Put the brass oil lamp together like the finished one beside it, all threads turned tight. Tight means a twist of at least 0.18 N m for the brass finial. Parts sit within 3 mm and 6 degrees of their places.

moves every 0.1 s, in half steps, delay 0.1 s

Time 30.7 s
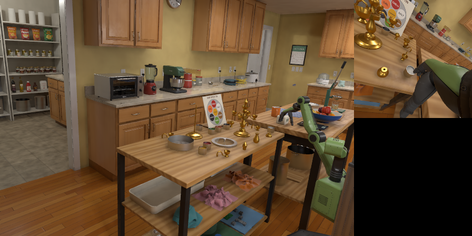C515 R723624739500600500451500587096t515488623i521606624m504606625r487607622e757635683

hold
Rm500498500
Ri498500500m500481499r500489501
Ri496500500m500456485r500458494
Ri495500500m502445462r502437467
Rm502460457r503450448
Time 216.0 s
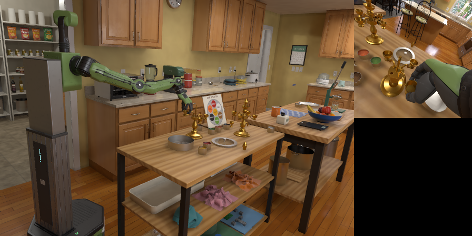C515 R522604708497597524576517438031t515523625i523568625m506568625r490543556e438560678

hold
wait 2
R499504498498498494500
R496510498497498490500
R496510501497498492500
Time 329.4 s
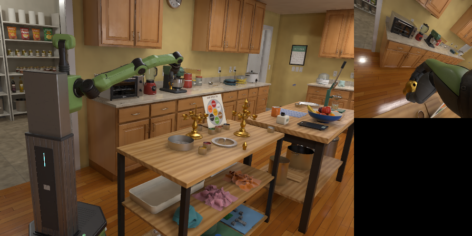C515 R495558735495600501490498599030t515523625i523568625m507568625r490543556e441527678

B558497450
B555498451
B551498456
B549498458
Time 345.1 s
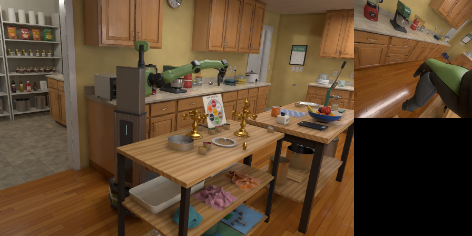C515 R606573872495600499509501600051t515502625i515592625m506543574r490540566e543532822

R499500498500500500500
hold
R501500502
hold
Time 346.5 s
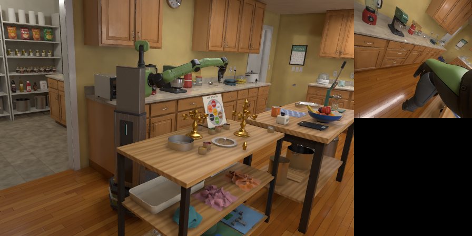C515 R606562873499600507509493599051t515502625i515592625m506543574r490540566e542529820

R511400474530506487500
R526420465532512489500
R540444457532516489500
R550462453530520490500
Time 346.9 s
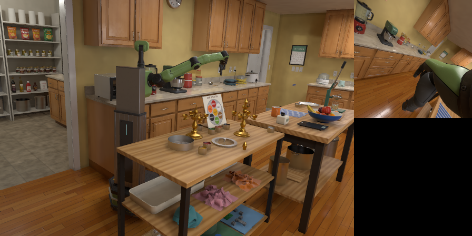C515 R609543868509595528513471595051t515502625i515592625m506543574r490540566e540523811

R556478451530522490500
R559486448530524493500
R560492447530526493500
R559492445528526491500
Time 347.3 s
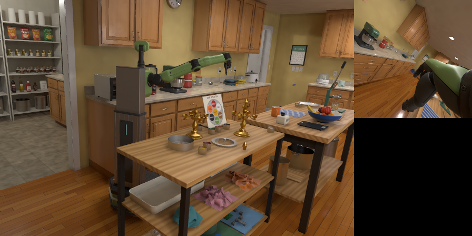C515 R621538858520587546525450583051t515502625i515592625m506543574r490540566e541527801

R556494445528524491500
R552492443528524491500
R551494444528524491500
R549494446527524490500
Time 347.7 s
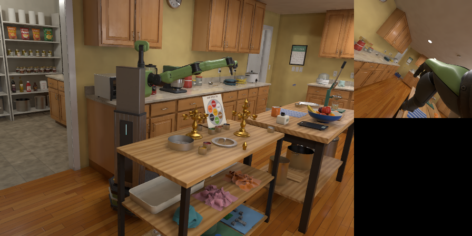C515 R633536847534574558535433566051t515502625i515592625m506543574r490540566e542533792

R548494447527526490500
R546492445527526490500
R542492446528526491500
R539492448528524491500
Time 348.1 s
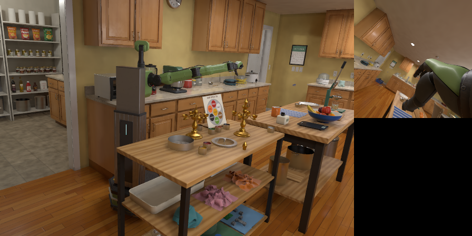C515 R644534836549559564540420544051t515502625i515592625m506543574r490540566e543540785

R537490452527524490500
R535486454527526490500
R532482456527526490500
R526480458527526490500
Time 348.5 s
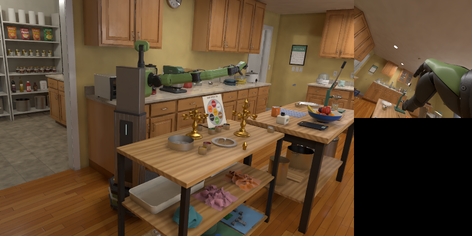C515 R652531826564543564540411520051t515502625i515592625m506543574r490540566e543548781

R523474460527526490500
R520470463527526492500
R515460466527526492500
R509452466527526492500
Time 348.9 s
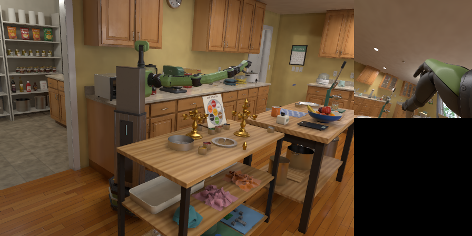C515 R657525818577527557536407495051t515502625i515592625m506543574r490540566e544556780

R502442466527528492500
R495434464528528494500
R487424462528526497500
R478424461527524500500
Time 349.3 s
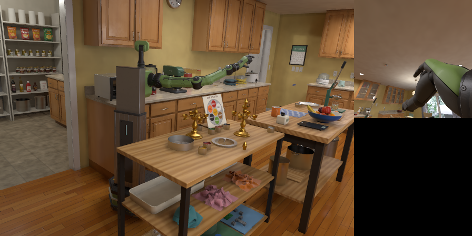C515 R658513810588513545529409471051t515502625i515592625m506543574r490540566e545561781

R481448474517516500500
hold
R500498500
hold
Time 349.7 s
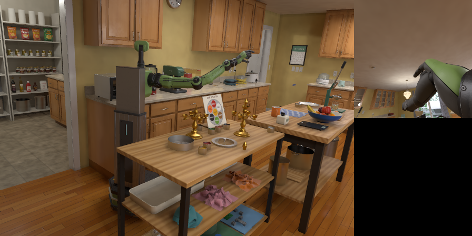C515 R655504805592509538526412459051t515502625i515592625m506543574r490540566e546562784

R499496498503502500500
R484472489514508505500
R468452484523514510500
R463460500527512520500
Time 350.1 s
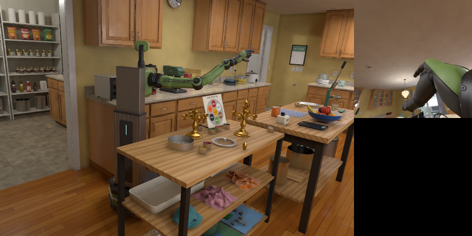C515 R654501803593509535526416453051t515502625i515592625m506543574r490540566e546562785

R470490527526506525500
R484524555522500529500
R493550570518496531500
R496568578517496532500
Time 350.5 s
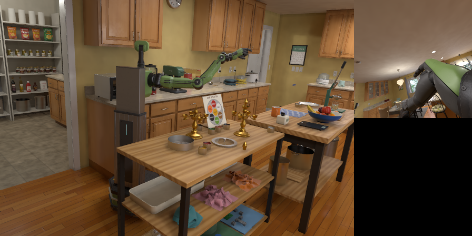C515 R649501810591521535539431439051t515502625i515592625m506543574r490540566e548564793

R499576578514496529500
R499580576512496529500
R500584573510498527500
R497588570510498527500
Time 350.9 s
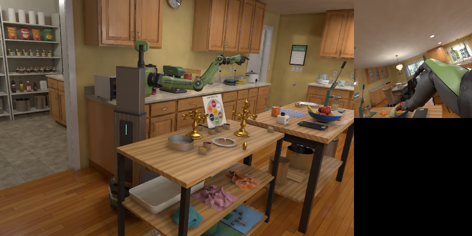C515 R648517826584536540554447434051t515502625i515592625m506543574r490540566e549568799

R497592565509500526500
R495594559508502527500
R492598556506502525500
R490600550506504525500
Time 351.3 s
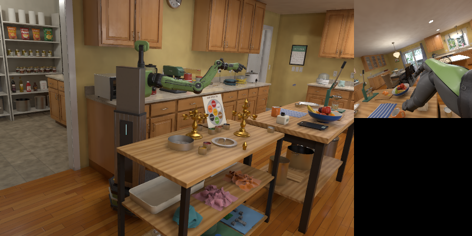C515 R647537839577548542562462431051t515502625i515592625m506543574r490540566e549574804

R488602547506506525500
R486602541505506524500
R482604539505508524500
R478604531504510525500
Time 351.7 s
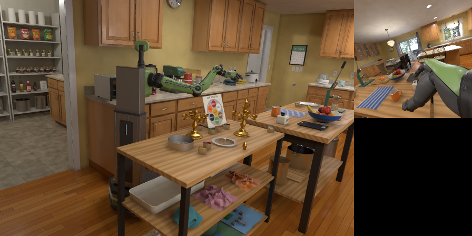C515 R644559848570558542564476427051t515502625i515592625m506543574r490540566e548581808

R478604527502510523500
R474606522501510522500
R472606519501512522500
R470606513501514522500
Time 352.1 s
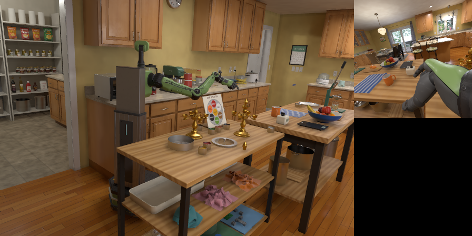C515 R638581853563568538561487422051t515502625i515592625m506543574r490540566e546589810

R468606507501514522500
R464606505500516520500
R462604499499516518500
R458602494499516518500
